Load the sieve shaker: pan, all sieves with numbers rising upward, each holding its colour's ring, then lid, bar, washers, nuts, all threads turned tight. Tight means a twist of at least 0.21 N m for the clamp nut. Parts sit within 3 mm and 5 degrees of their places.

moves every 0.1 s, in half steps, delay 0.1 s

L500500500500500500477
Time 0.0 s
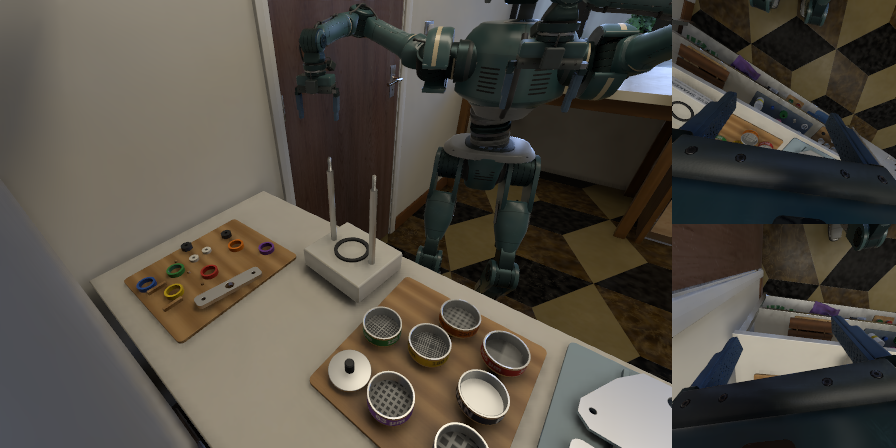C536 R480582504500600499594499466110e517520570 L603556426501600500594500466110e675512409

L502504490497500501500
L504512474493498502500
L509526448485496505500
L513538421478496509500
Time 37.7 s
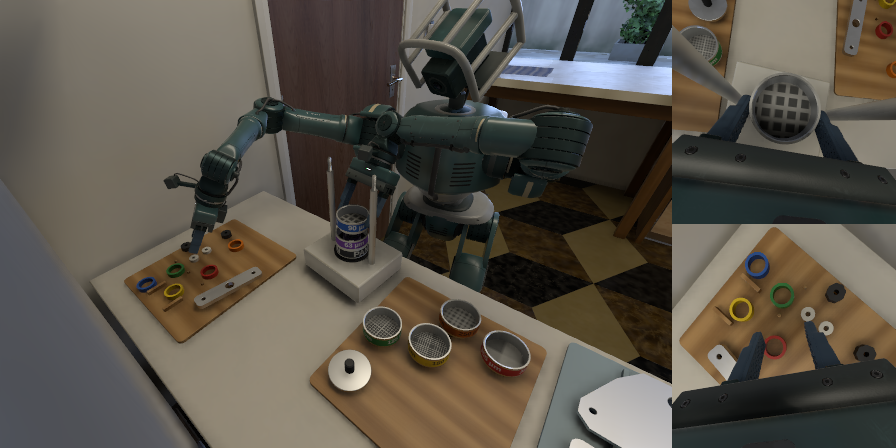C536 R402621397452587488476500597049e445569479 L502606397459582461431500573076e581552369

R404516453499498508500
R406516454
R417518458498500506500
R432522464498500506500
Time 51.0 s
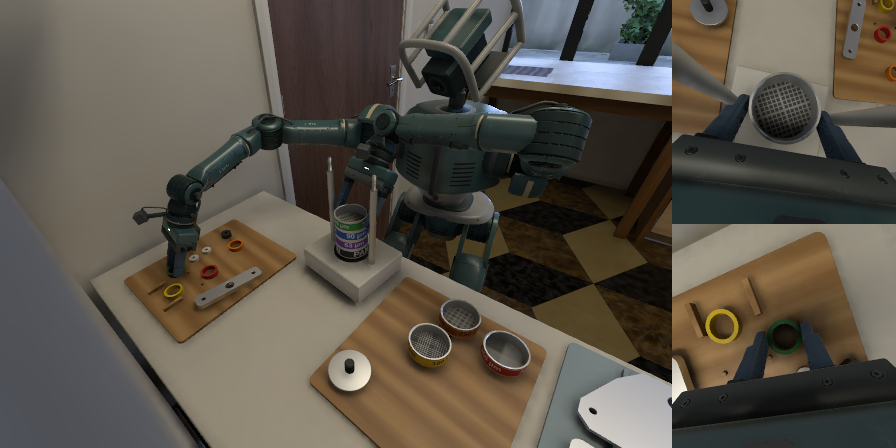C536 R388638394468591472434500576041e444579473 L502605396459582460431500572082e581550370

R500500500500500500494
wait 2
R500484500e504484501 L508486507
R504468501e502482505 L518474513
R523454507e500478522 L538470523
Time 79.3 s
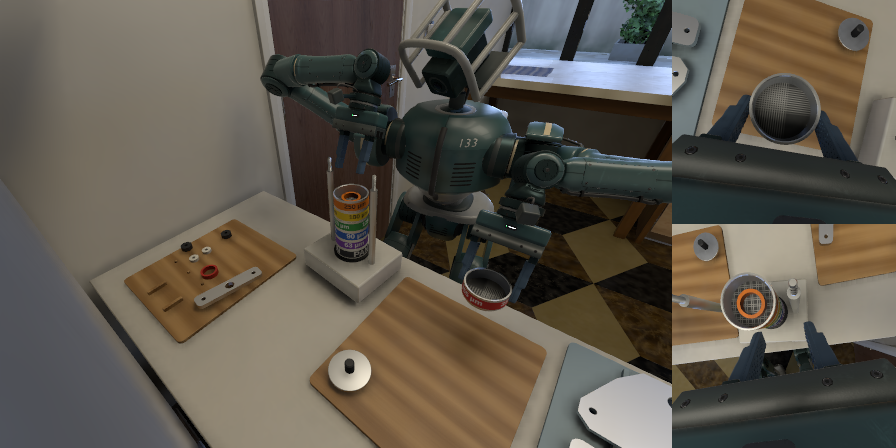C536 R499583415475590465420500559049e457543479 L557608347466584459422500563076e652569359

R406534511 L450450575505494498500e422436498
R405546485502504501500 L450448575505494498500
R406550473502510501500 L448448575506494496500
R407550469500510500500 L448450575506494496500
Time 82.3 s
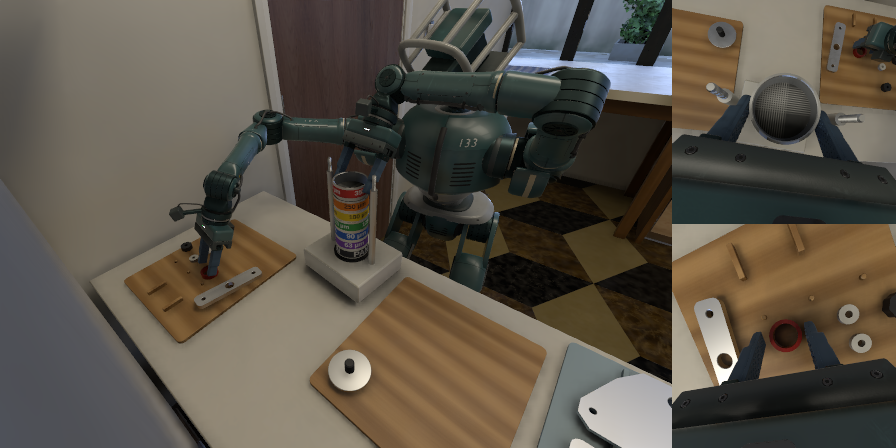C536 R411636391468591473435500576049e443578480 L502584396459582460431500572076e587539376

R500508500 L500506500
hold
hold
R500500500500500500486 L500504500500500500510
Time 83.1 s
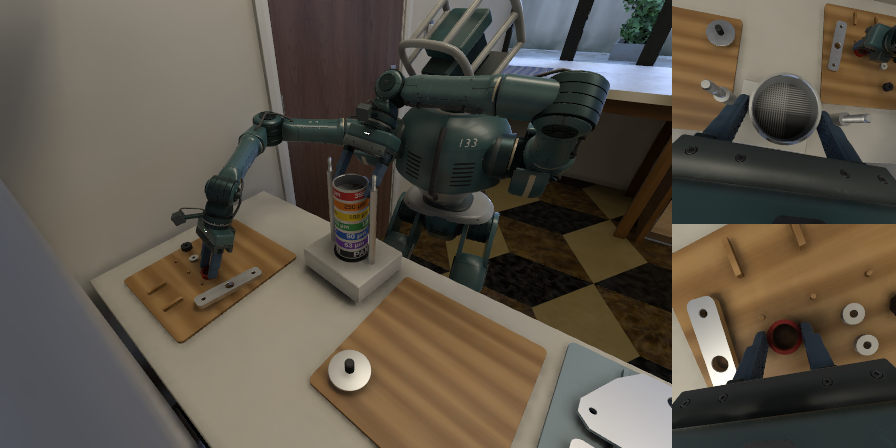C536 R411638391468591473436500576041e443579480 L502586396458582460431500572082e586539376

R500500500500500500493
R500500500500500500504
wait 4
R500484500 L508486507
R502462501 L520472516503500499500
R511432504 L542470524507500494500
R523416507 L560478523511500489500
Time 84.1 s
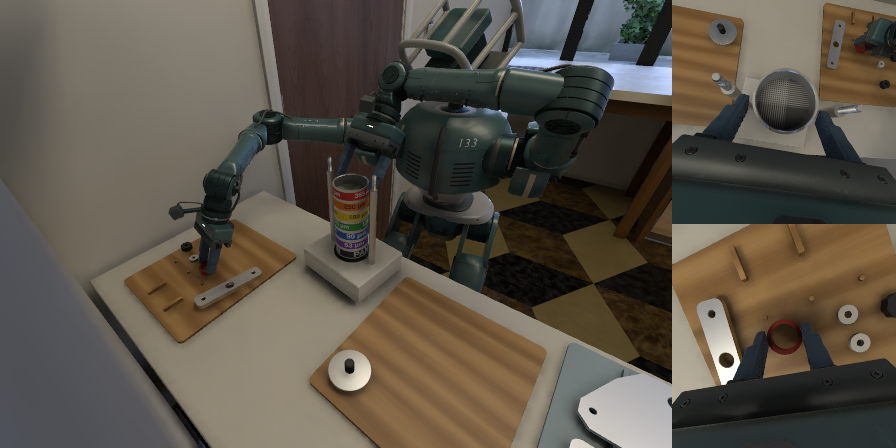C536 R411633392468591473435500576041e443578480 L505582399459583461431500572082e588538376

R547418516e505470526 L569486494511500489500
R572432525e505474532 L571494459508500490460
R585442530500498500500e504482534 L569498430508500490460
R591448532e504486534 L562500414507500492460
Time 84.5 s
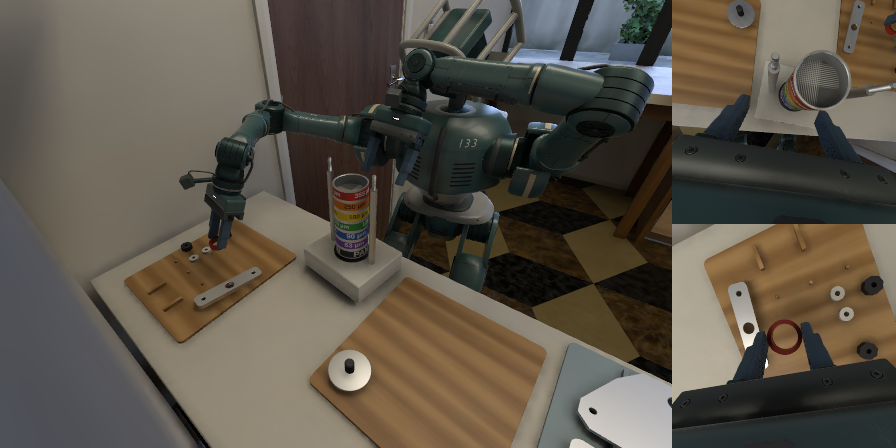C536 R423616396467590472435500576041e444572486 L519579395465588467431500573076e598538372

R592450533501498498500e505486527 L544504401504500495460
R592450533501498498500e506484519 L521510394501500498466
R591452532501498498500e506480513 L491528398497500501500
R591452532501498498500 L471548408497502503500
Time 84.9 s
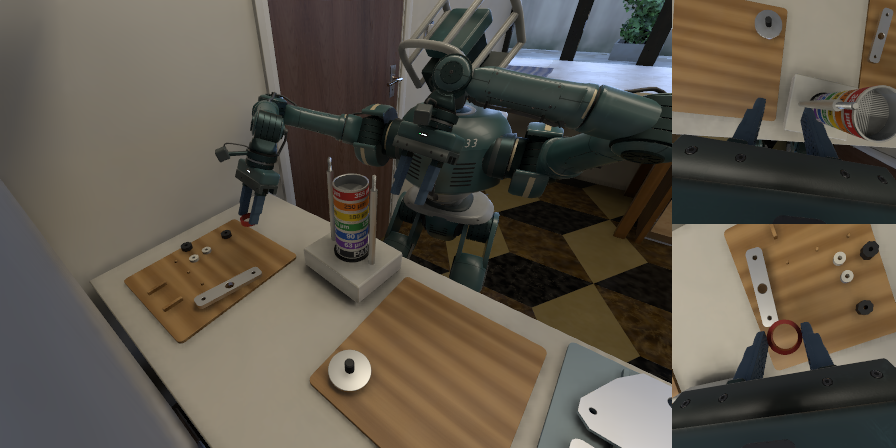C536 R443605403468590472434500575041e445569492 L527581373467590470431499573040e612545362

R592450533 L458562420494502504500
R593450531501498498500 L452568424493502506500
R593450531 L450570428493502506500
R592450533501498498500 L450572428493504506500
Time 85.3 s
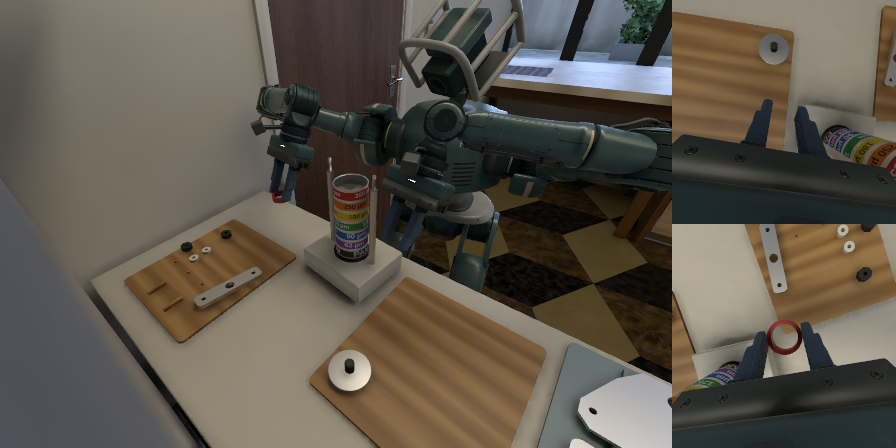C536 R462594410468590471433500574041e447564492 L518594356464588468433500574029e610555357

R594450534e520452486 L450570430495504507500
R593450531501498498500e525446486 L448570429495502507500
R594448529 L448570429493502506500
R593450525503496499500 L450570430493504506500e465542495
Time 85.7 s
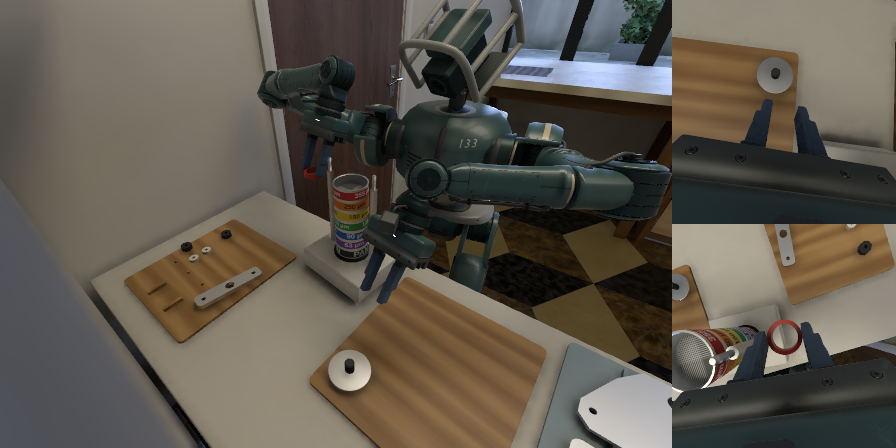C536 R482583418468590471432500574041e451554490 L507610340460585466434500575029e605565354

R597460503 L452572435495504507500e467540498
R593472473 L457570443495504507500e468544499
R580486442 L471560463496502505500
R557496423 L487546484
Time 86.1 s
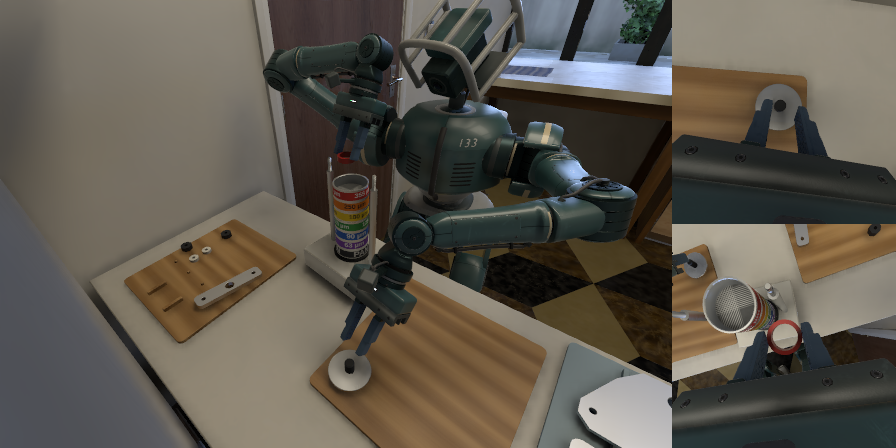C536 R502575416468590471431499573041e459541481 L498625327457583464436500577029e597574353

R518502417 L494522498
R485504422
R470504439
R472504460 L497500501
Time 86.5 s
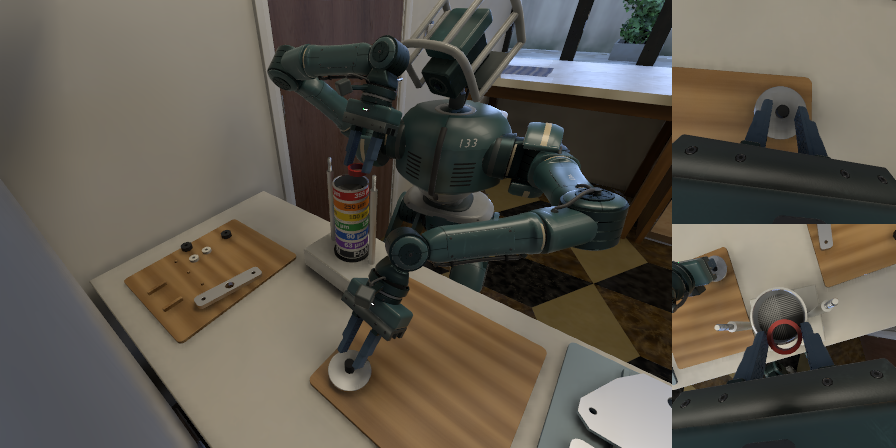C536 R504576399469591472431499573041e465537466 L497630326456582464436500577029e596578353

R484502481
L500500500
hold
hold
R498510499 L500506500
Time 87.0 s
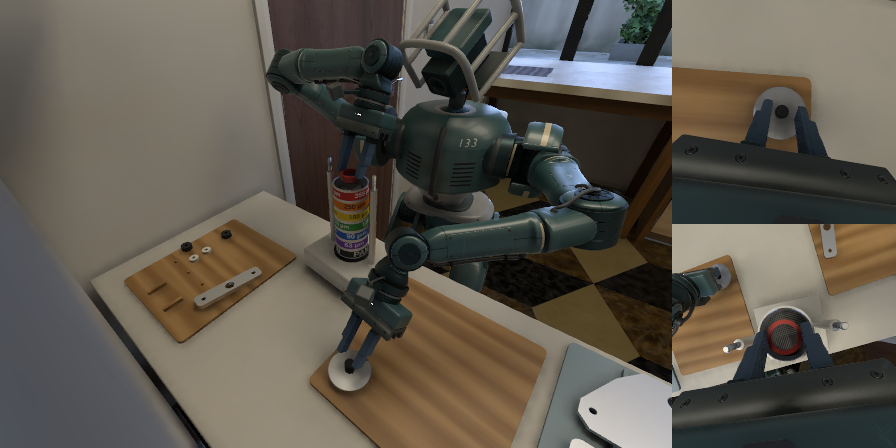C536 R501576396469591471431500572041e465538464 L497630326456582464436500577029e596578353

R498520499e497502503 L500514500
R499528497 L500524500
R500528500 L500528500
R500524500 L500526500
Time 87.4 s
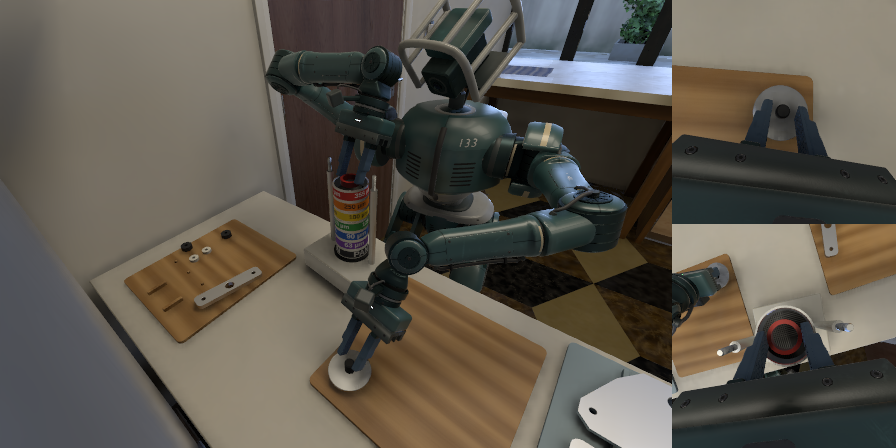C536 R501580395469591471431500573041e464539464 L497632326456582464436500577029e596579353

R500518500 L500518500
R500510500 L500508500
R500504500
hold
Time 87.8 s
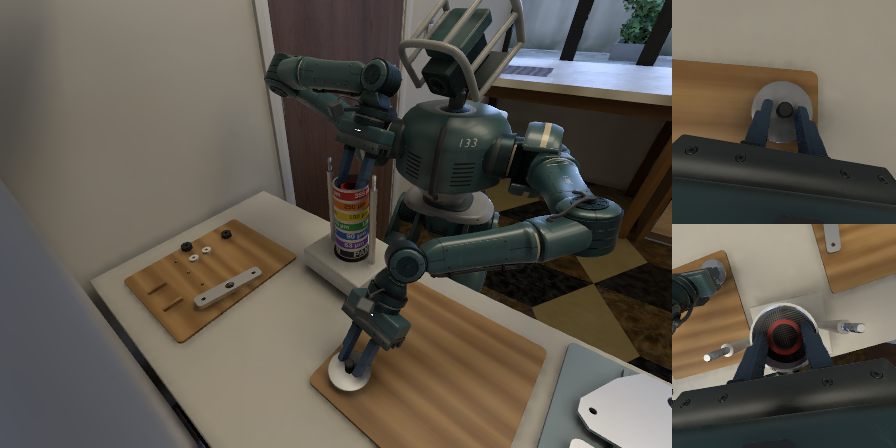C536 R501584395469591471431500573041e463540463 L497637326456582464436500577029e595581353

R500500500500500500510 L500500500500500500483
hold
hold
R500500500500500500496
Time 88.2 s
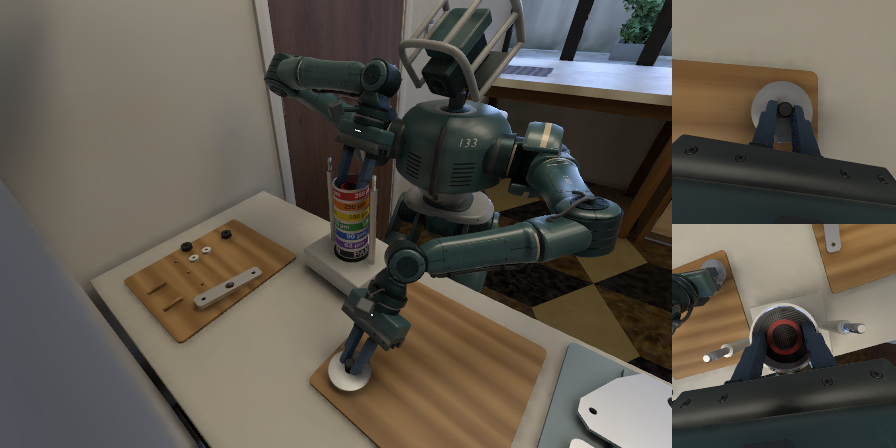C536 R501584395469591471431500573046e463540463 L497637326456582464436500577017e595581353

hold
hold
hold
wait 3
R500484500 L500482500
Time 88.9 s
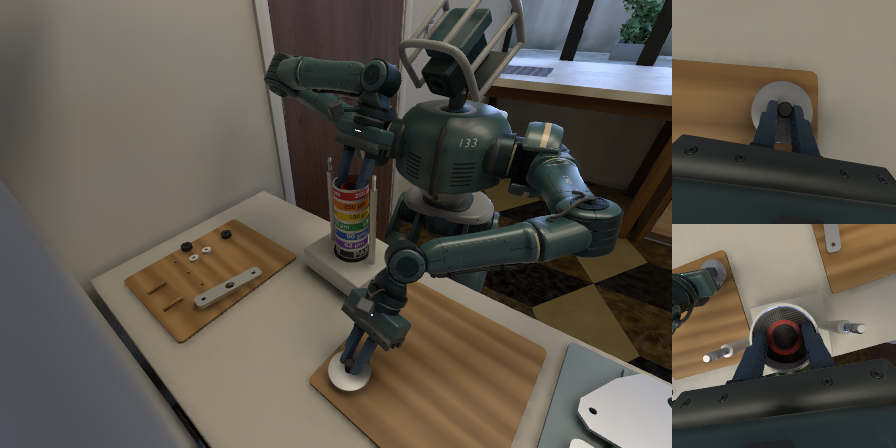C536 R501584395469591471431500573042e463540463 L497637326456582464436500577017e595581353

R500468500 L499462504
R500456500 L493434519500502500500
R495456496 L487416540
R477468481 L481406555500504500500
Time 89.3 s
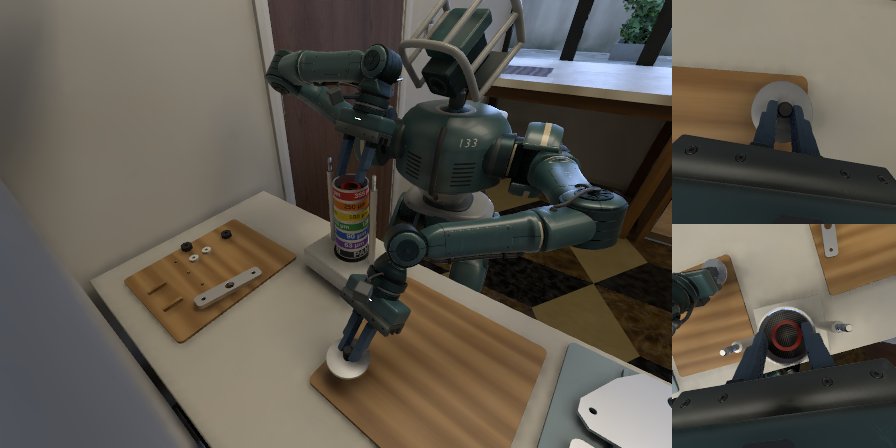C536 R501577395469591471431500572042e464539464 L496626328455582464437500578017e596578353

R457484462500498500503 L479410561500504500500
R433496451500494500500 L479412562500504500500
R415498447498488499500e480524501 L478412564500504500500
R403504452498482499500 L478410564500504500500
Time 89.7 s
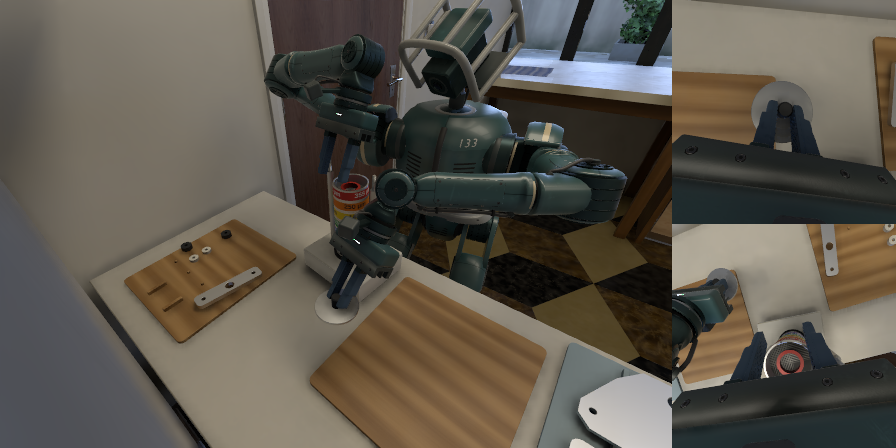C536 R490573387471591470429500570045e463541463 L492607342454582465439500579017e592568357

R402514461500482500500 L479410562500504500500
R406536473502488501500 L479410562500506500500e474448535
R412556484503494499500 L480412563
R419572493503502497500 L482414566500504500500
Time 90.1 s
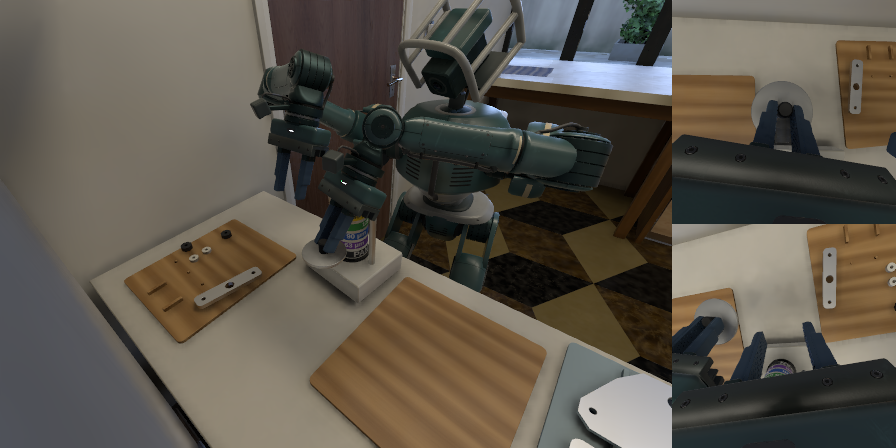C536 R469578379475591468422500562045e457548464 L487587355453582467442500582017e587557363

R426582498504508495500 L484418571500502500500
R429584501504508495500 L500434579500494500500
R428584503506508496500 L517454592500488500500
R431584502505510498500 L534476596500482500500
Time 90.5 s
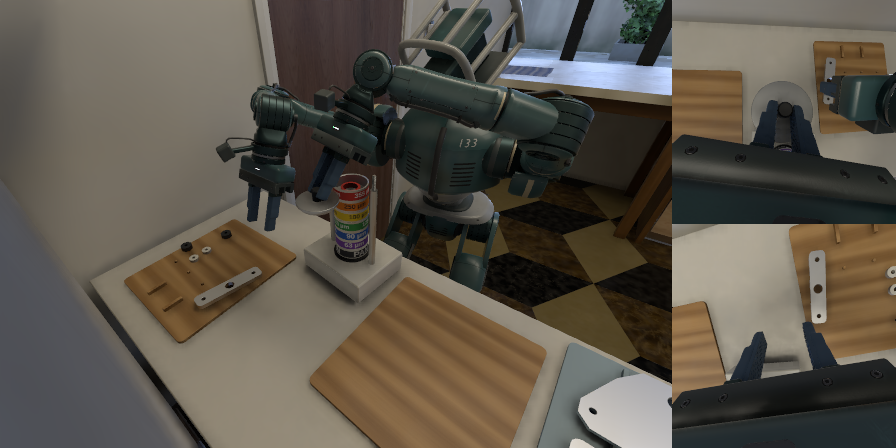C536 R453596379477593473424501565045e451558466 L486571372454582466440500580017e581547372

R432584500503510497500e488530504 L547494595500480500500
R429584501504508495500e489532500 L558504584500486500500
R431582502506508496500 L561508570500492500500
R435584501506508496500 L545514545
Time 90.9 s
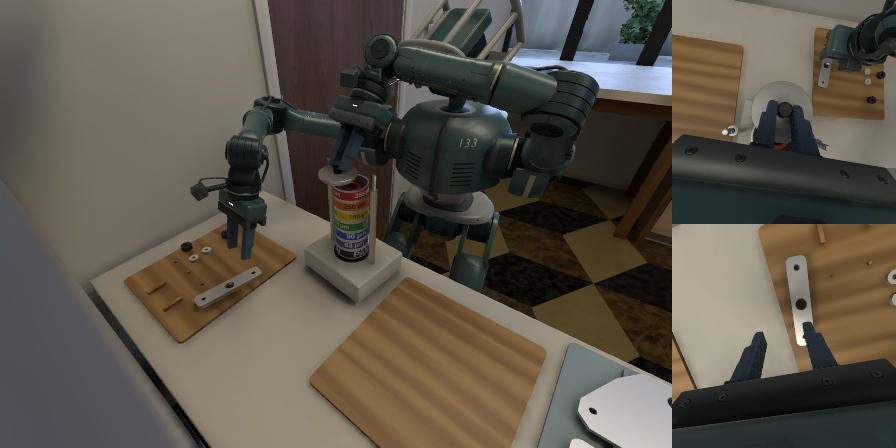C536 R438614379479595478429501570045e448565467 L497570391458581460432500573017e584540378

R444582500503508497500 L525518524
R463566501 L508514507503500499500
R485546501 L502504501
R498522499
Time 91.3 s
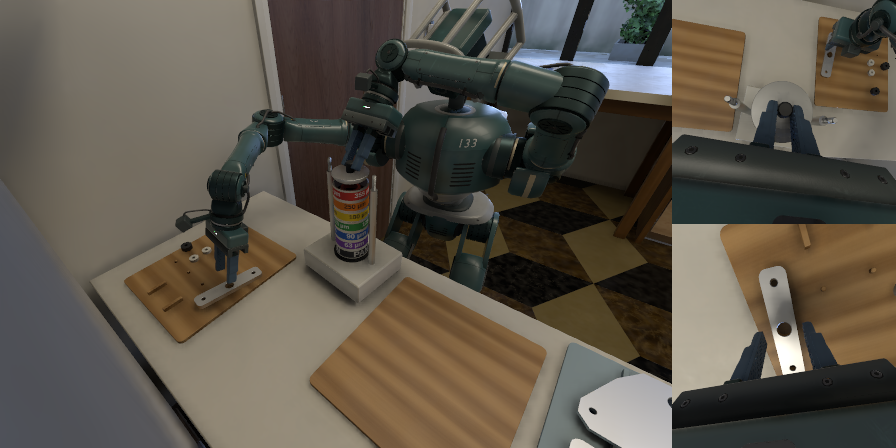C536 R428630379480596481432500573045e447573465 L501573396459582460431500572017e586538377

R500506500500500500500
hold
hold
R503504499497500501500 L500510500
R503508499494500500500 L500518500
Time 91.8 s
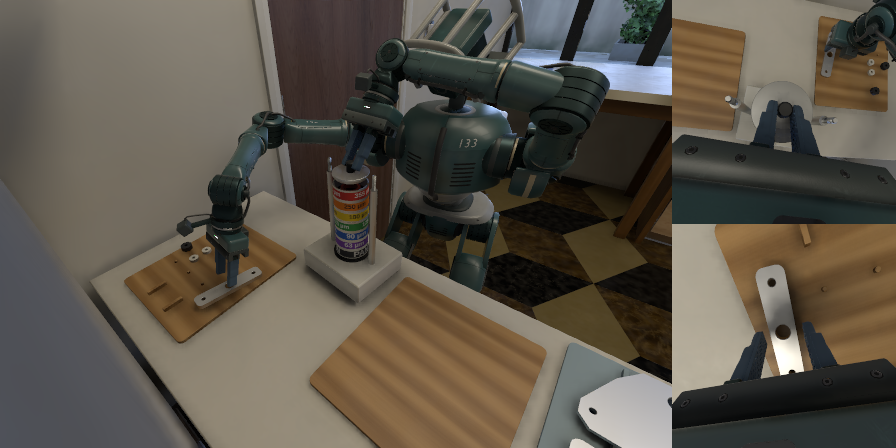C536 R428632379480596481432500573045e446574464 L501573396458582460431500572017e586538377

R502518501492502499500 L500520500
R503524499489502500500 L500518500
R501526498 L500514500
R501522498 L500510500
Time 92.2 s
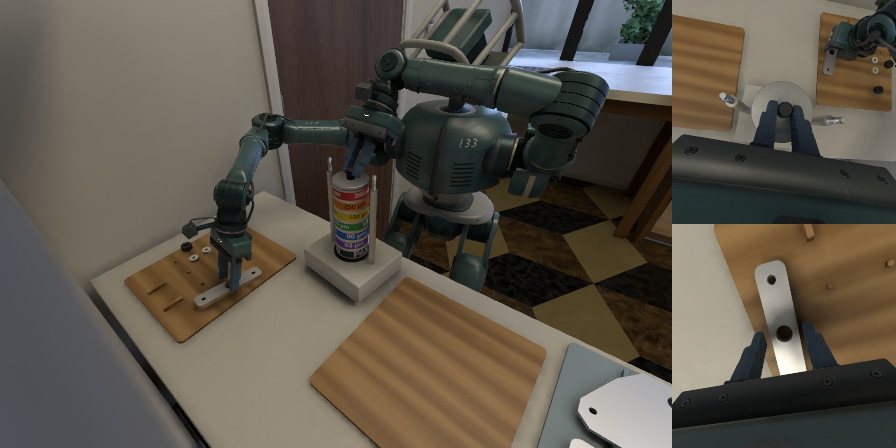C536 R428636378479595475433505574045e445576467 L501577396459582460431500572017e586540376

L500506500
R500504500
R500500500500500500479 L500504500500500500510
L500504500500500500508
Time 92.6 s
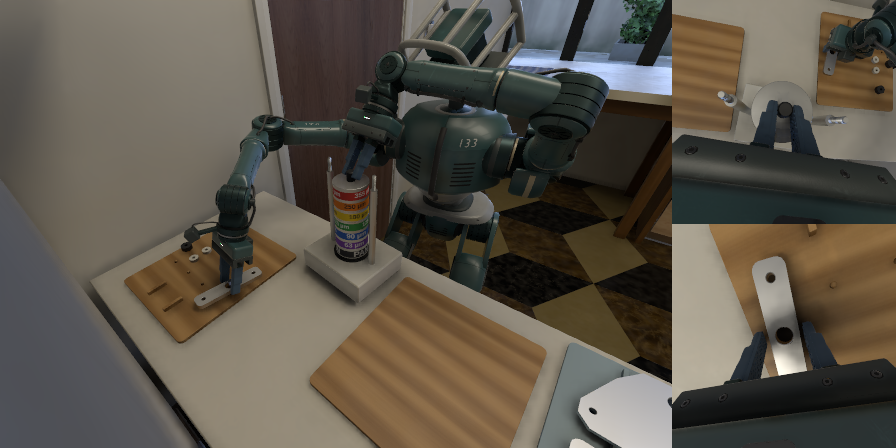C536 R428638378479595475433505574045e445578467 L501578396458582460431500572017e586540376

L500502500
hold
hold
hold
R500482500 L500482500
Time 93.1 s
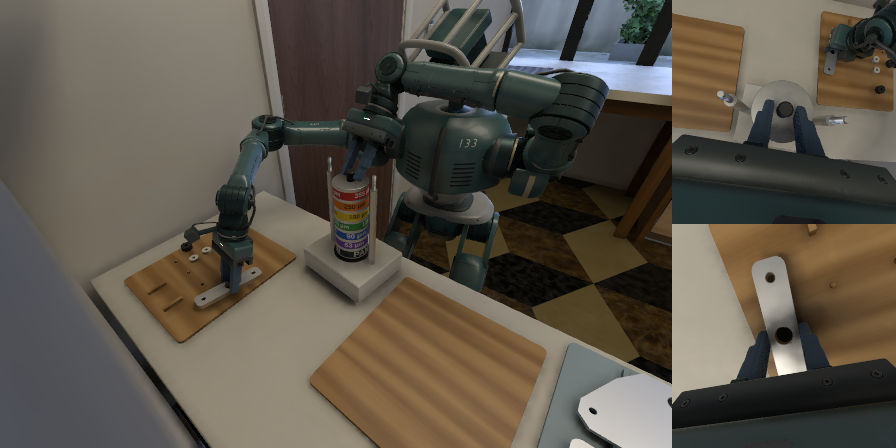C536 R428638378480595475433505574036e445578467 L501578396458582460431500572025e586540376

R500462500500496500500 L501464498
R500434500500484500500 L509452488500502500500
R503414499500472500500e503468508 L521450474500506500500
R509404499502466501500 L539464448500510500500
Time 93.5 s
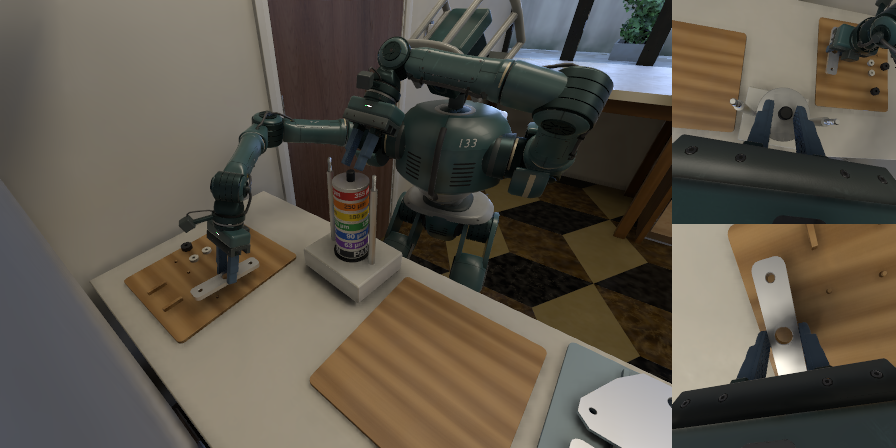C536 R428628378482595473427505568036e445575468 L503570394458582461432500573025e587538377

R518406503502462501500 L554484426500514500538
R532414506502462501500 L562496416500516500500
R547420511502464501500 L563496413500516500500
R564428518502464501500 L565496413500516500500
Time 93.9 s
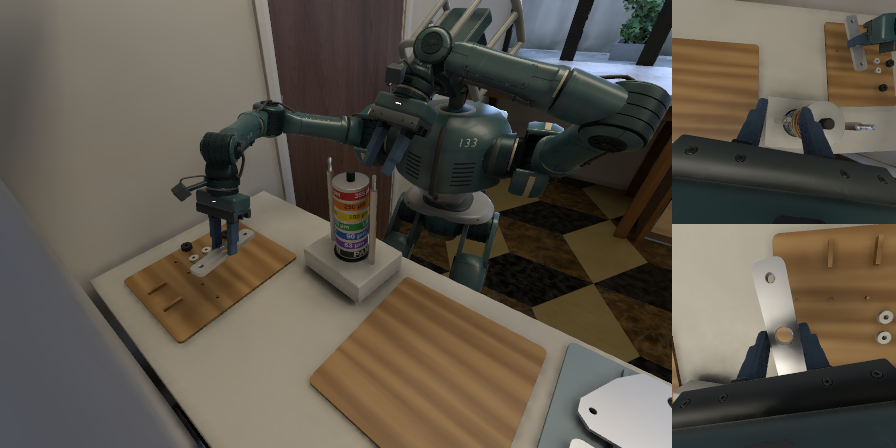C536 R433609379489595471411504546036e446569470 L514567379454582466440500580044e602542367

R576434520502462501500 L565498413500516500500
R580436522503462499500 L565498413498516499500e580538475
R579438523501462498500 L562496414499516497500e575536483
R579438523500462500500e510472508 L562496414501516498500e567536487
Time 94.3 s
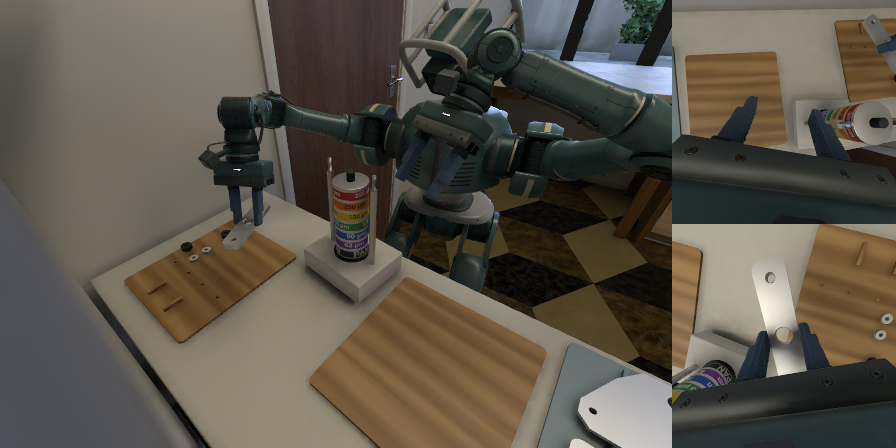C536 R449594384497595470402503519036e447564473 L528566360450582471450500587063e620551359

R579436523502464501500 L558496419500514500500
R581436522502464501500 L547498439500510500500
R580438522502464501500 L529498462500508500500
R579438523502462501500 L513500483
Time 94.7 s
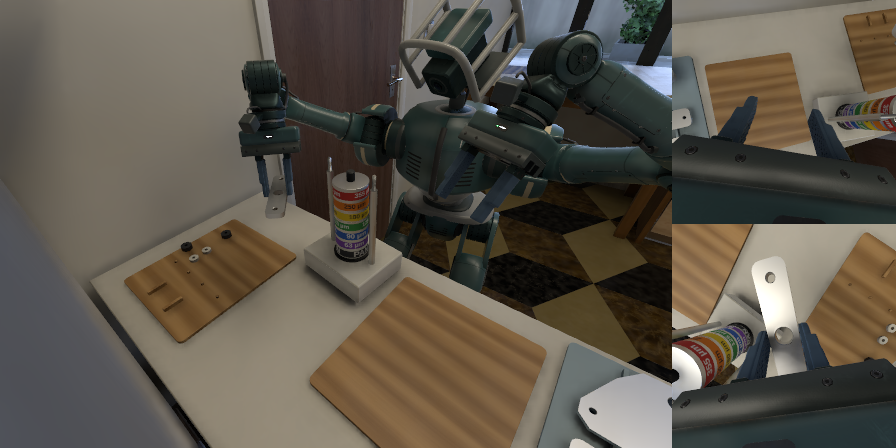C536 R467581389504595470400502491036e449558474 L539566345447582477459499591063e632558356

R579438523500462500500
R581442524500462500500 L500500500
R581448524500462500500
R583464525501464503500
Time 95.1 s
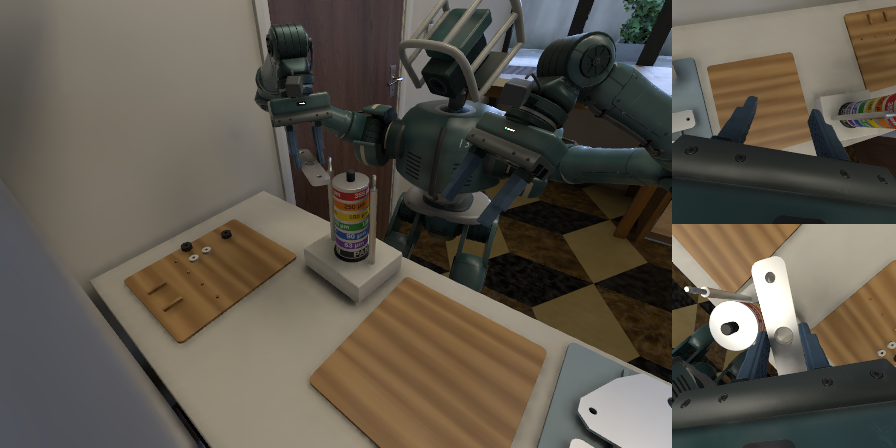C536 R484568395512596473407501463036e453553471 L540566343447582478460499592063e634559356

R586480526501464503500
R588500527500464500500e510486491
R584512526500466500500
R565514520500474500500
